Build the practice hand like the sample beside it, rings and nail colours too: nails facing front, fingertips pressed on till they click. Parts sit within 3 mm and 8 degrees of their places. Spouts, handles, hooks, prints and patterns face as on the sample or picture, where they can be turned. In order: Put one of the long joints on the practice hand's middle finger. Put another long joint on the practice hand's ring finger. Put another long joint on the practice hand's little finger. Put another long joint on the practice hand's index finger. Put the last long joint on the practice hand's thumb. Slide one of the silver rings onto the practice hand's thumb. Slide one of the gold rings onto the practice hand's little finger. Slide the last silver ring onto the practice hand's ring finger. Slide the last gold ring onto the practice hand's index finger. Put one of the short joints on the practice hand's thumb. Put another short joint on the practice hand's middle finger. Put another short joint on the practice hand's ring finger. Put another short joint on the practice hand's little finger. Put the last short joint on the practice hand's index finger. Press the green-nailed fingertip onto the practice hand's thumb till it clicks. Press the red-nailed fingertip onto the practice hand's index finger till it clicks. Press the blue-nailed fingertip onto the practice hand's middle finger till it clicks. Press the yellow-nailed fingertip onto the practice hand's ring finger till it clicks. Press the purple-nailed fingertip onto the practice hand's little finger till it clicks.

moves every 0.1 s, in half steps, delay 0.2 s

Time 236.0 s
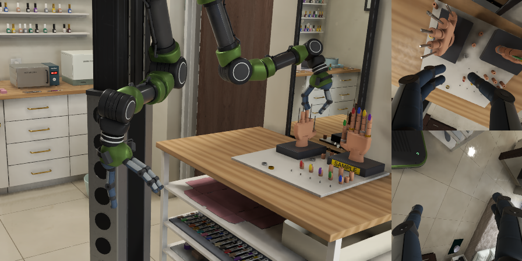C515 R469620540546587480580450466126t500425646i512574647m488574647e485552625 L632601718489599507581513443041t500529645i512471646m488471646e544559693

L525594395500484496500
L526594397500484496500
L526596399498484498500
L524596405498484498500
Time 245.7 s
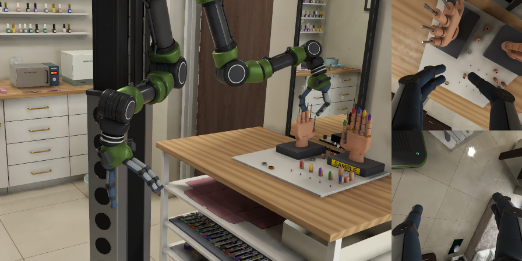C515 R469620540546587480580450466126t500425646i512574647m488574647e485552625 L630604710485599509585517449041t500529645i512471646m488471646e541560690

L549588390500490498500
L551590392500490496500
L552592396498490496500
L552592398498490496500
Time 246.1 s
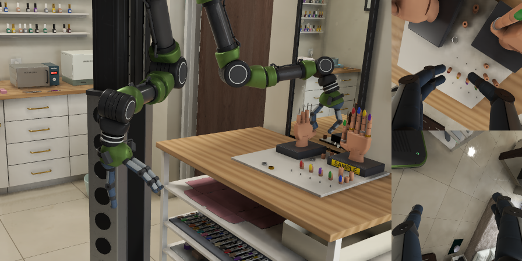C515 R469620540546587480579450466126t500425646i512574647m488574647e485552625 L637616695485599508587517453041t500529645i512471646m488471646e545559686

L550592402497488494500
L543580415497488492500
L532562436497488490500
L520538460
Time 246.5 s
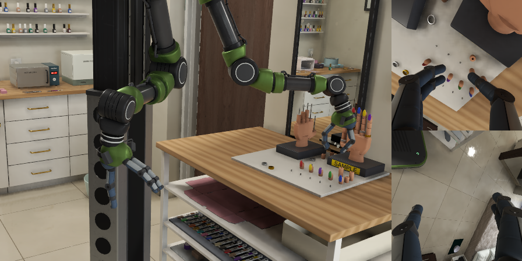C515 R469620540546587480579450466126t500425646i512574647m488574647e485552625 L646631680486599506590516459041t500529645i512471646m488471646e554556682

L510518479497494494500
hold
hold
hold
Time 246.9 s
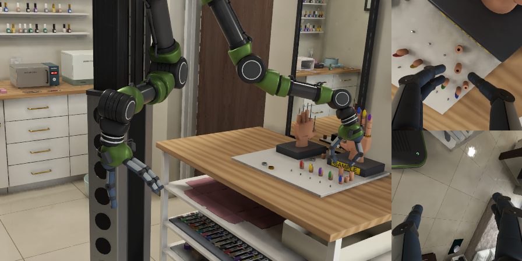C515 R469620540546587480579450466126t500425646i512574647m488574647e486552625 L650637673489599504592512463041t500529645i512471646m488471646e557554680

hold
L496516500t500495500i500504500m500505500
L496534498
L496544498t500495500i500504500m500505500
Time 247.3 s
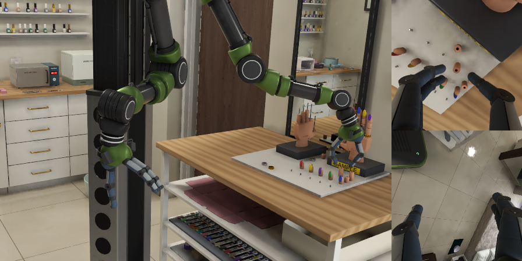C515 R469620540546587480579450466126t500425646i512574647m488574647e485552625 L650638673489599504592511463039t500529645i512472646m488472646e557554680

L498542498500500498500t500495500i500504500m500505500
L500530500t500495500i500504500m500505500
L498520500t500495500i500504500m500505500
Lt500495500i500504500m500505500
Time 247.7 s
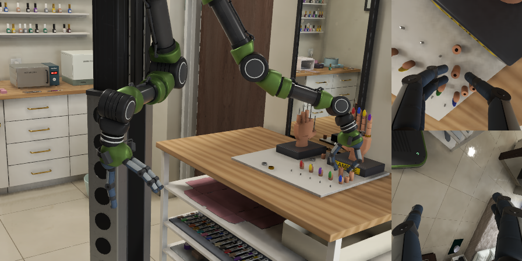C515 R469620540546587480579450466126t500425646i512574647m488574647e485552625 L650645673489599504592511463027t500522645i512477646m488479646e560553680

Lt500495500i500504500m500505500
Lt500495500i500504500m500505500
Lt500495500i500504500m500505500
Lt500495500i500504500m500505500
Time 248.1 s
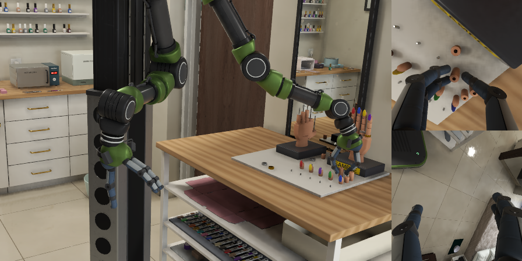C515 R469620540546587480579450466126t500425646i512574647m488574647e485552625 L650646673490599504592511463016t500516645i512482646m488484646e561552680

Lt500495500i500504500m500505500
L498490500t500498500i500504500m500502500
L498480500t500501500i500504500m500499500
L494472505498502496500t500496498i500502499m500504498
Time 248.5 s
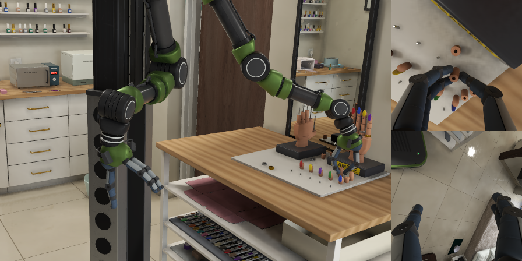C515 R469620540546587480579450466126t500425646i512574647m488574647e485552625 L650645673490599504592511463008t500512646i512486647m488488647e560552680

L491464513497506494500t500489496i500505498m500509497
L483446534497514490500t500487494i500506497m500510496
L480426556497520490500i500507497m500509497
L474410577495526492500i500508497
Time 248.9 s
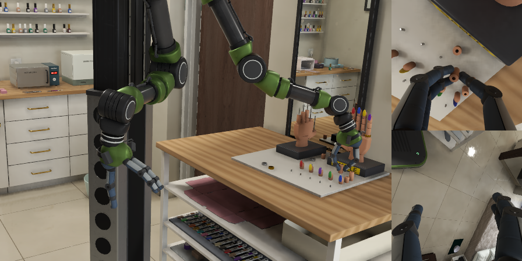C515 R469620540546587480580450466126t500425646i512574647m488574647e485552625 L649639675493600503591507459005t500510645i512486646m488489646e555555681

L471402591495530494500t500489495i500510496m500511496
L470400602498534496500t500488495i500511496m500512495
L471402606498534498500t500486494i500512495m500513494
L473404609500534498500
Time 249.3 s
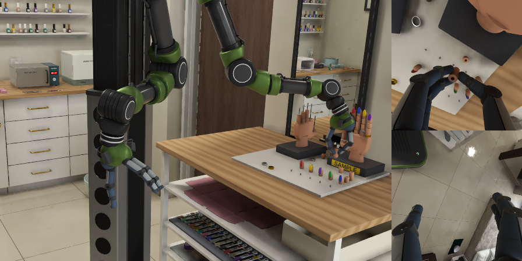C515 R469620540546587480579450466126t500425646i512574647m488574647e485552625 L645626687497600502585503447005t500509644i512486646m488489647e547559686

L473406611500534500500
L476410613500534500500m500512495
L476412615502534502500
L478414619502532502500
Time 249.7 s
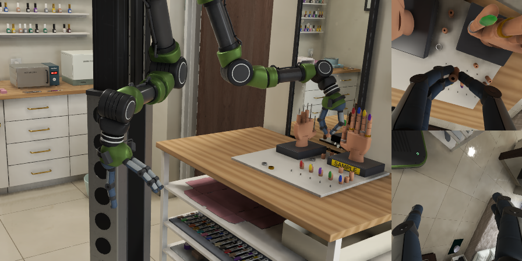C515 R469620540546587480579450466126t500425646i512574647m488574647e485552625 L641612705498600502574502432004t500509644i512487646m488490646e546559692

L478416621502532504500
L479420623502532504500
L481424623504532504500
L483430622506530503500
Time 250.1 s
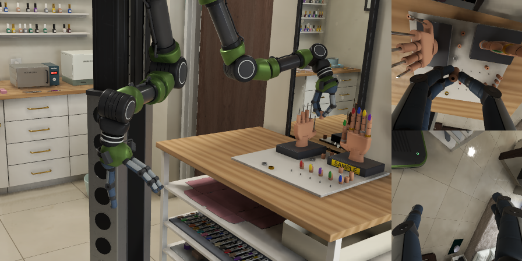C515 R469620540546587480579450466126t500425646i512574647m488574647e485552625 L638598726498600503559504419004t500509644i512487646m488490646e551555700

L484436616506528503500
L486448596509522505500
L489462571509516505500
L494478541
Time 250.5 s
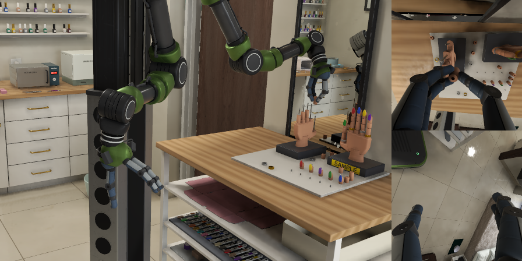C515 R469620540546587480579450466126t500425646i512574647m488574647e485552625 L635589742497600507547507412004t500509644i512487646m488490646e557550709

hold
L496494504
hold
hold
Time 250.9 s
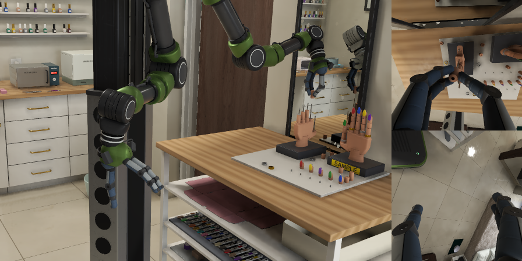C515 R469620540546587480579450466126t500425646i512574647m488574647e485552625 L635587748496599510544510411004t500509644i512487646m488490646e559548712

hold
L498506496502500500500
L497516494
L497524494
L497530494502500500500
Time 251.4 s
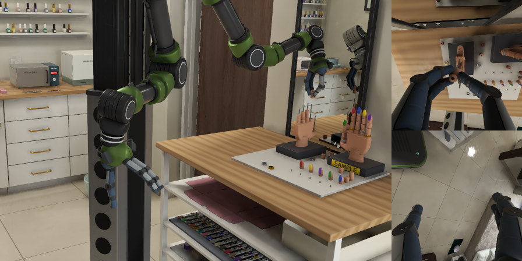C515 R469620540546587480579450466126t500425646i512574647m488574647e485552625 L635587747496599510544511411004t500509644i512487646m488490646e559548712

L498530496
L498530498
L496534498
L496540498
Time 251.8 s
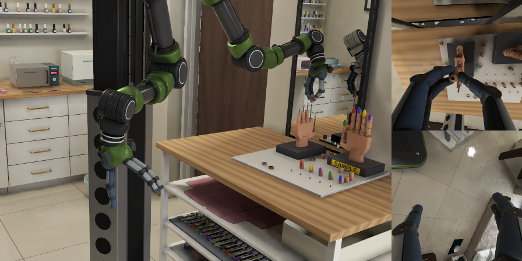C515 R469620540546587480579450466126t500425646i512574647m488574647e485552625 L635592747495599511544512411004t500509644i512487646m488490646e558549711

L496550498
L498558500
L498560500
L498556500500500500500
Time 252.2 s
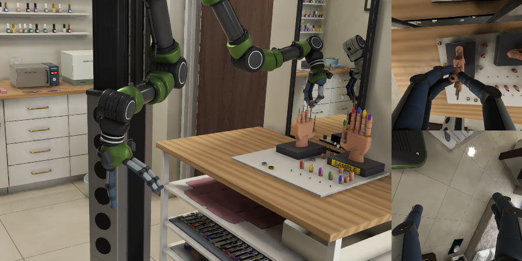C515 R469620540546587480579450466126t500425646i512574647m488574647e485552625 L635600747495599511544512411004t500509644i512487646m488490646e557549710

L496542498
L496530498
hold
Lt500492497i500509496m500508497
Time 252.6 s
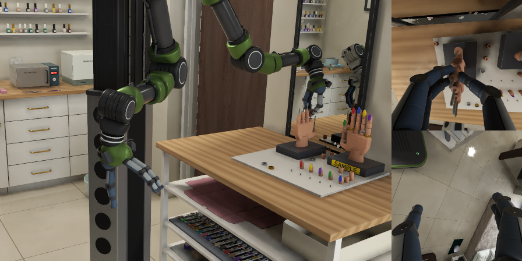C515 R469620540546587480579450466126t500425646i512574647m488574647e485552625 L635608747495599511544512411004t500509645i512487646m488490646e557549710

L498500498
hold
hold
Lt500493497i500507498m500507498
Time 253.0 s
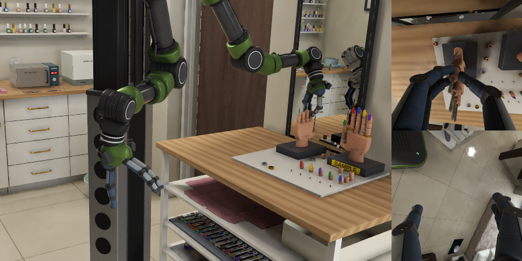C515 R469620540546587480579450466126t500425646i512574647m488574647e485552625 L635609747495599511544512411005t500510645i512487646m488490646e557549710

Lt500497499i500502499m500502499
Lt500501500i500499500m500499500
Lt500502500i500498500m500498500
Lt500503500i500497500m500497500
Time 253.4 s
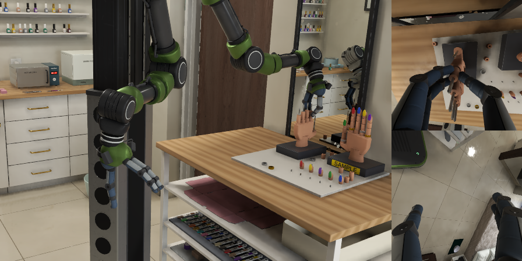C515 R469620540546587480579450466126t500425646i512574647m488574647e485552625 L635609747495599511544512411007t500511645i512485646m488488647e557549710

Lt500504500i500496500m500496500
Lt500514500i500487500m500487500
Lt500516500i500486500m500486500
Li500491500
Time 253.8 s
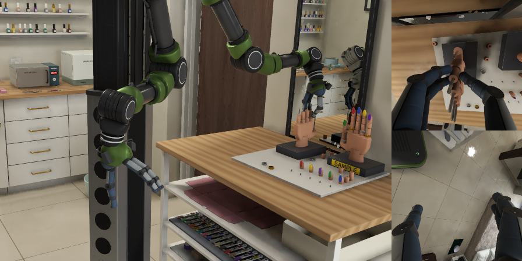C515 R469620540546587480579450466126t500425646i512574647m488574647e485552625 L635609747495599511544512411018t500517645i512480646m488483647e557549710

hold
hold
Lm500499500
hold
L498496500
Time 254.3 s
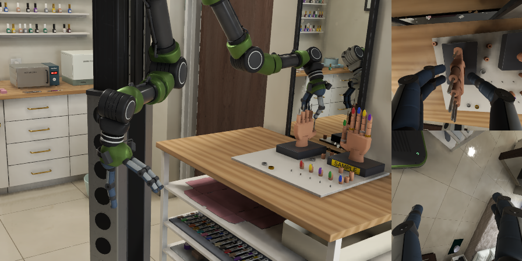C515 R469620540546587480579450466126t500425646i512574647m488574647e485552625 L635609747495599511544512411041t500529645i512471646m488472647e557549710

L498492500
L498476500
L496456498
L497426490
L496404478
L499406450502498500500
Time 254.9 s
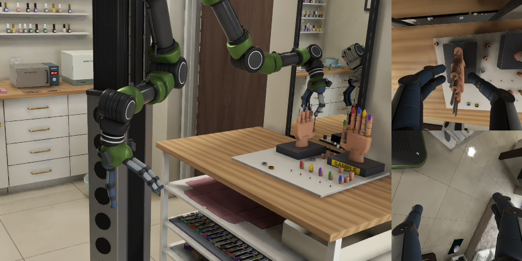C515 R469620540546587480579450466126t500425646i512574647m488574647e485552625 L635604747495599511544512411041t500529645i512471646m488472647e557549710

L502426421
L509466393500496502500
L517500374
L522530365500496502500
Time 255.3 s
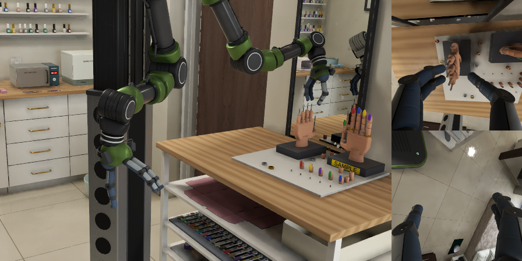C515 R469620540546587480579450466126t500425646i512574647m488574647e485552625 L636591737495599512545513411041t500529645i512471646m488472647e556551706

L524546363
L526556365
L528562366
L531566370498498498500
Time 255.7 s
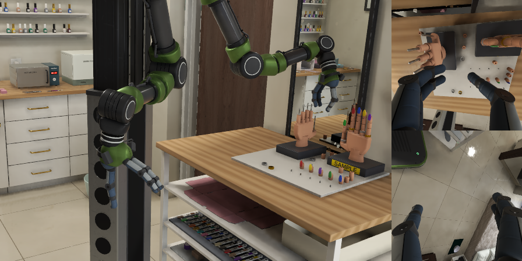C515 R469620540546587480580450466126t500425646i512574647m488574647e485552625 L640597716494599512546514412041t500529645i512471646m488472647e555554697

L531570372
L531570372498496498500
L533570374
L533570374500496498500
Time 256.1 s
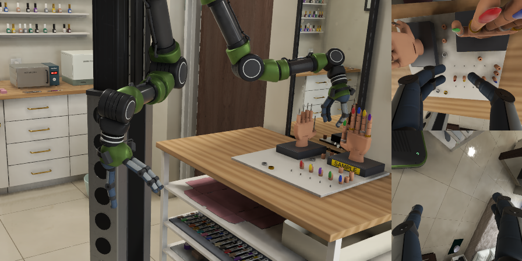C515 R469620540546587480579450466126t500425646i512574647m488574647e485552625 L646608696494599511547513413041t500529645i512471646m488472647e556554690

L535572376
L536570378500496498500
L534566386
L529554407498496498500
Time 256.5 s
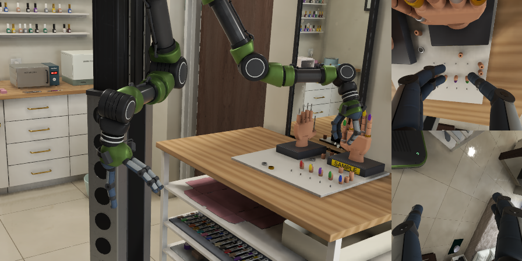C515 R469620540546587480579450466126t500425646i512574647m488574647e485552625 L652620677493599511549513414041t500529645i512471646m488472647e561552683

L519540430
L510524459
L504510479
hold
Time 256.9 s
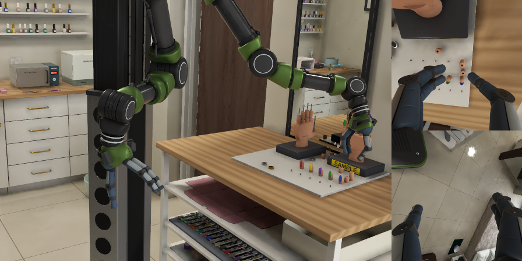C515 R469620540546587480579450466126t500425646i512574647m488574647e486552625 L656628663493599511550512414041t500529645i512471646m488472647e567548679

hold
hold
hold
hold
R498506498 L498502498
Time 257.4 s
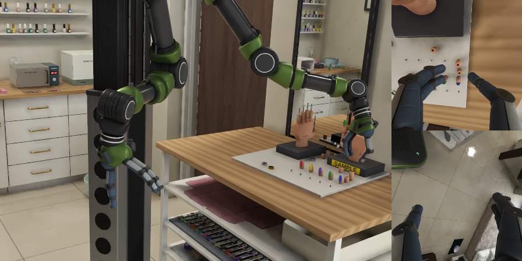C515 R469620540546587480579450466126t500425646i512574647m488574647e486552625 L657628663494599510550512414041t500529645i512471646m488472647e568547678

R498518500e498518500 L498516498e500518500
R498536500e498536500 L496534498e498538500
R498550500e498552500 L496548500e498554500
R498552500e498556500 L498550500e498556500
R498542500e498544500 L500540500e500544500
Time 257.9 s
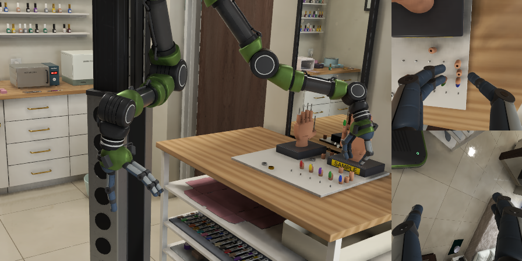C515 R469625540546587480579450466126t500425646i512574647m488574647e485556625 L656633663494599510550512414041t500529645i512471646m488472647e568552678

L498522500e500526500
hold
hold
hold
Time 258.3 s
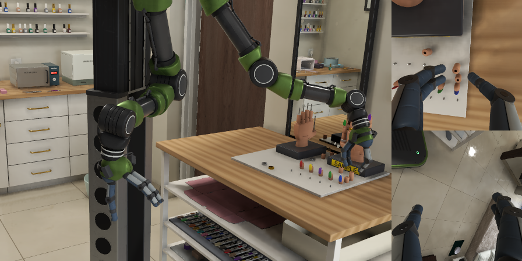C515 R469630540546587480579450466126t500425646i512574647m488574647e485562625 L656638663494599510550512414041t500529645i512471646m488472647e568557678

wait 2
R498500498 L498514500t500498500i500501500m500503500
L498530500498498498500t500496500i500504500m500505500
L496540500t500496500m500505500
L496540500t500496500i500504500m500505500
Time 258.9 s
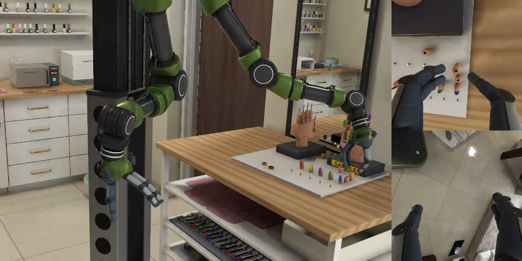C515 R469630540546587480579450466126t500425646i512574647m488574647e485562625 L656640663494599510550512414038t500528645i512472646m488474647e568557678

L496530500t500496500i500504500m500505500
L496520500t500496500i500504500m500505500
L498510498t500496500i500504500m500505500
Lt500496500i500504500m500505500
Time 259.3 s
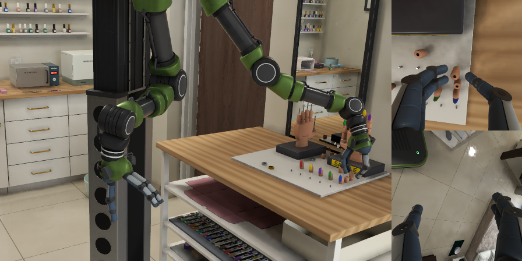C515 R469630540546587480579450466126t500425646i512574647m488574647e485562625 L656645663494599509551511415028t500523645i512477646m488479647e570555678

Lt500496500i500504500m500505500
L498498500t500496500i500504500m500505500
Lt500496500i500504500m500505500
L498496500t500496501i500504501m500505500
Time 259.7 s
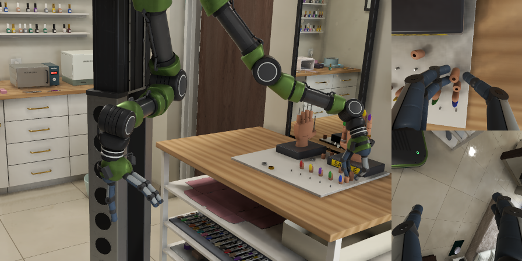C515 R469630540546587480579450466126t500425646i512574647m488574647e485562625 L656646663494599509551511415018t500518645i512481646m488485647e571555678

L498490500t500496501i500504501m500505500
L496478500t500495500i500504500m500500499
L493460507t500499500i500506500m500499500
L486442518i500503500
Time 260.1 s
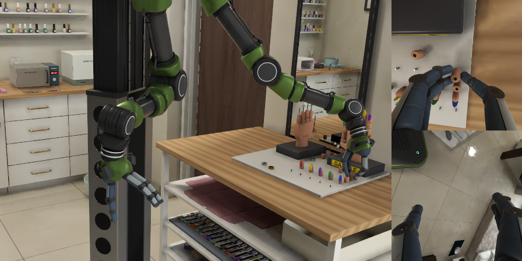C515 R469630540546587480579450466126t500425646i512574647m488574647e485562625 L656645663495599509551511415010t500514646i512486647m488489647e570556678

L476420541500502500500t500493497i500505498m500506498
R496500500 L468404562t500487494i500507496m500510496
L462396580500504500500t500488495m500509497
L460394595500504500500t500489495i500508496m500508497
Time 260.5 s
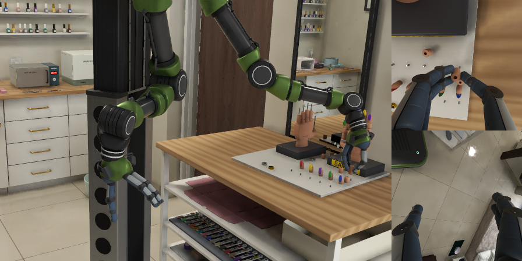C515 R469630540546587480580450466126t500425646i512574647m488574647e485562625 L654636666495599509551510414007t500512645i512488647m488490646e563561681

L462398602500506500500t500488495i500510496m500509496
L465404608500506502500t500487495i500511496m500510496
L468408614502506502500t500486493i500513495m500512495
L470414618502506502500t500486494
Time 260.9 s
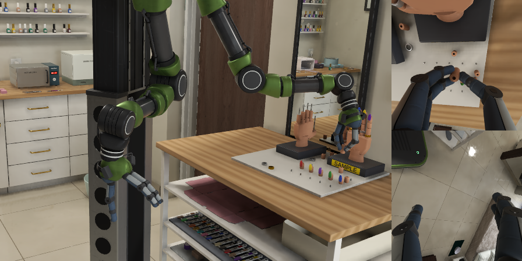C515 R469630540546587480579450466126t500425646i512574647m488574647e485562625 L649620681496600509549510413005t500511645i512487646m488491646e556564686

L473418623502506502500m500509497
L477422625502506502500i500514494m500507497
L479428629502506502500
L482434633502506502500
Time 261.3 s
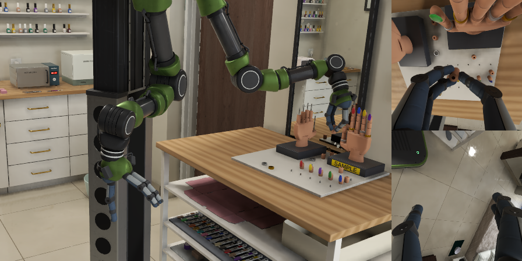C515 R469630540546587480579450466126t500425646i512574647m488574647e485562625 L644607699496599510546511412002t500510644i512487646m488494645e556564692

L484442636
L488450638500506500500
L491460642500506500500
L495474643500506500500
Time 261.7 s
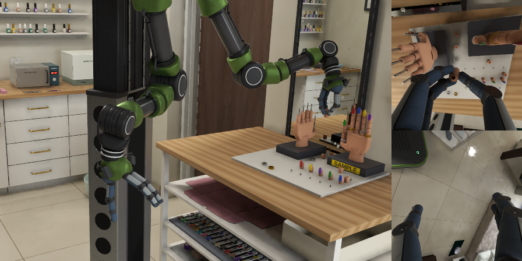C515 R469630540546587480579450466126t500425646i512574647m488574647e485562625 L641597720495599510543511411002t500510644i512487646m488494645e559561701

L496496637
L499520625500504500500
L499536591
L500542556
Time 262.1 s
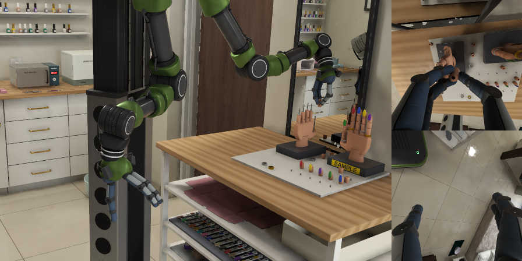C515 R469630540546586480579450466126t500425646i512574647m488574647e485562625 L641595745496599510540511409002t500510644i512487646m488494645e563554712

L498532524
hold
hold
hold
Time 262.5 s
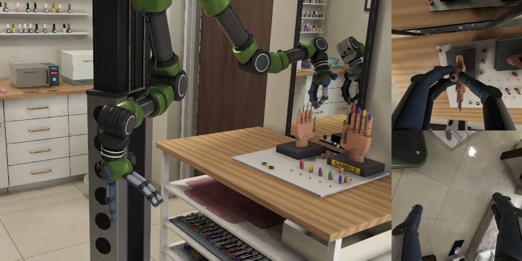C515 R469630540546587480579450466126t500425646i512574647m488574647e485562625 L641600752495599510539511409002t500510644i512487646m488494645e564552716

hold
L498506498502500496500
L498514496505500491500t500488494i500515493
L497522494505500489500
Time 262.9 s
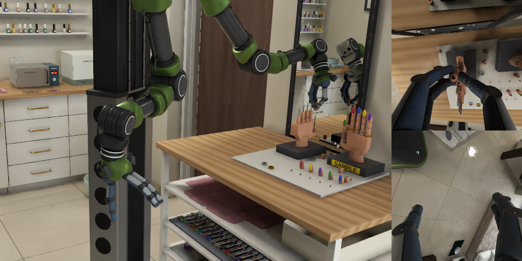C515 R469630540546587480579450466126t500425646i512574647m488574647e485562625 L641601752496599510540511409002t500510644i512487646m488494645e564552715

L497526494505500491500
L498526496
L498530498
L498536498
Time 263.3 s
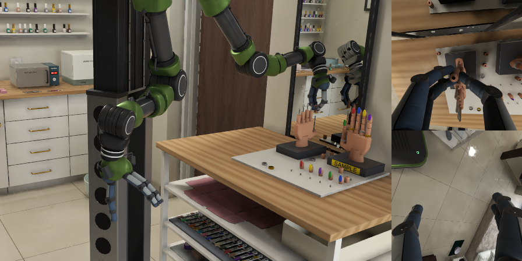C515 R469630540546587480579450466126t500425646i512574647m488574647e485562625 L641604752500599513540511409002t500510644i512487646m488494645e562555714

L498542498
L498552498
L498558498
L498558498
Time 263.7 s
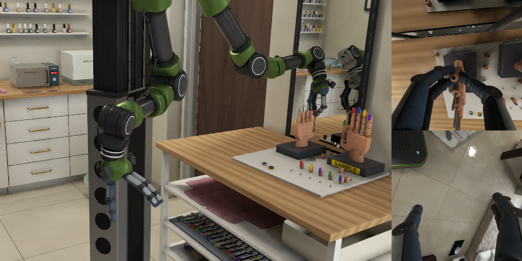C515 R469630540546587480579450466126t500425646i512574647m488574647e485562625 L641610752501599513540512409002t500510644i512487646m488494645e561555713

L498554500
L498542500
L498530500
hold
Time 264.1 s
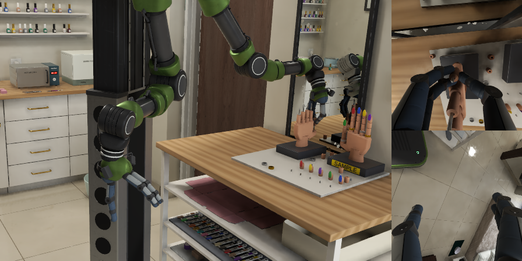C515 R469630540546587480579450466126t500425646i512574647m488574647e485562625 L641621752501599513540512409002t500510644i512487646m488494645e562555714

L498506498
hold
hold
hold
